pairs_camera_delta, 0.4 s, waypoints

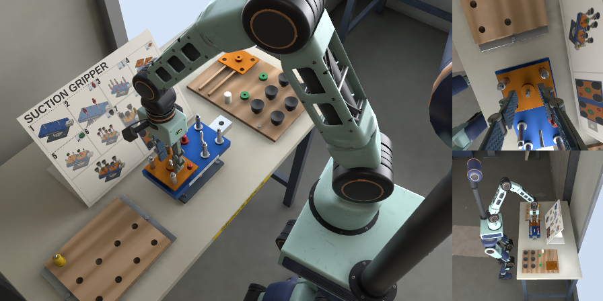R -142 22 1029, -1 58 82, -78 -51 35, 42. Base. Camera 1794, 0 -57 -82

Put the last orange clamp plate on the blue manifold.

position x=+15 y=-65 z=-27 rotation rx=+0.0 ry=+0.1 rz=+0.0 | base forward=+0 left=+0 turn_left=+0.0
